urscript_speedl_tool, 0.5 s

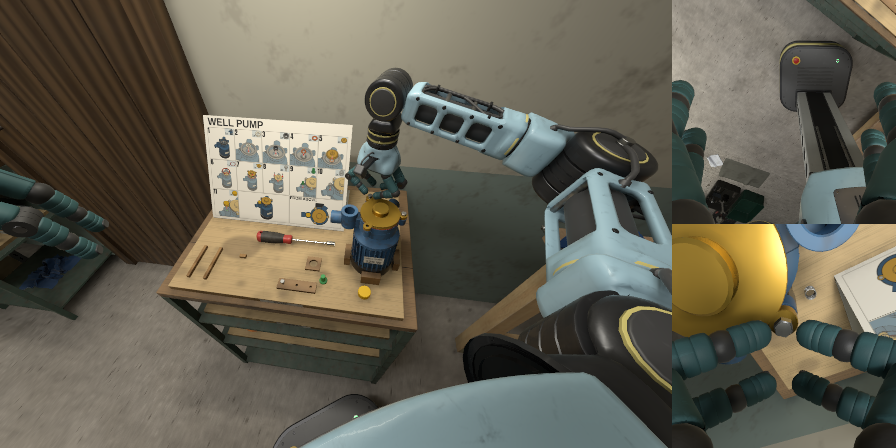R 89 384 429, 0 100 0, -83 0 55, 13, tips 19 -14 109, 19 15 109, -19 13 109, -19 -13 108. L -305 187 123, 0 100 0, 91 0 41, 112, tips 19 66 131, 19 -66 131, -19 -66 131, -19 66 131. Base. Head -24 49. Camera 1392, 0 75 66, 100 0 0

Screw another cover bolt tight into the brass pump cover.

speedl(in_tool([0.021, 0.031, 0.000, 0.00, 0.01, -2.10]), a=5) # right
rq_move(227) # right
set_thumb([0.000, 0.000, 0.000]) # right
set_index([0.000, -0.002, 0.000]) # right
set_middle([0.000, 0.000, 0.000]) # right
set_ring([0.000, 0.000, 0.000]) # right
speedl(in_tool([0.000, 0.000, 0.000, 0.00, 0.00, 0.00]), a=5) # left
rq_move(0) # left
set_thumb([0.000, 0.000, 0.000]) # left
set_index([0.000, 0.000, 0.000]) # left
set_middle([0.000, 0.000, 0.000]) # left
set_ring([0.000, 0.000, 0.000]) # left
set_base([0.000, 0.000, 0.000])
set_head([0.00, 0.00])
